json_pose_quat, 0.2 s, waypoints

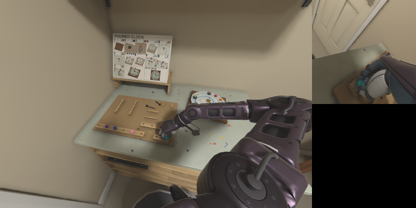R 313 -243 34, 3 7 -100, 43 90 7, 9, tips 13 28 104, 20 49 106, 5 51 105, -8 34 51, -18 33 46. Base. Head -34 44. Camera 118 -49 530, 60 -40 -69, -56 -83 0
{"arm": {"position": [0.313, -0.243, 0.034], "rotation": [0.006, 0.223, 0.974, 0.036], "gripper": 0.009, "thumb": [0.013, 0.028, 0.104], "index": [0.020, 0.049, 0.106], "middle": [0.005, 0.051, 0.105], "ring": [-0.008, 0.034, 0.051], "little": [-0.018, 0.033, 0.046]}, "base": [0.000, 0.000, 0.000], "head": [-0.591, 0.760]}

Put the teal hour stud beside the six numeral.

{"arm": {"position": [0.314, -0.243, 0.035], "gripper": 0.000, "thumb": [0.015, 0.045, 0.098], "index": [0.018, 0.039, 0.102], "middle": [0.005, 0.043, 0.102], "ring": [-0.008, 0.034, 0.050], "little": [-0.017, 0.034, 0.045]}}
